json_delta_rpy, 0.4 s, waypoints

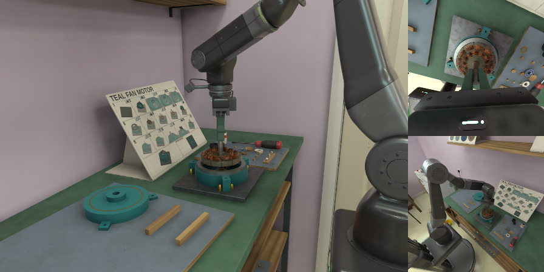R 496 -175 146, 0 0 -100, 38 -92 0, 12. Base. Camera 187 648 403, 39 -88 -28, -92 -40 -3

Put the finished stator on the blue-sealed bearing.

{"arm": {"position": {"x": -0.8, "y": 0.4, "z": -12.1}, "rotation": {"roll": 0.0, "pitch": 0.1, "yaw": 0.0}, "grip": 0.00}, "base": {"forward": -0.1, "left": 0.0, "turn_left": 0.0}}
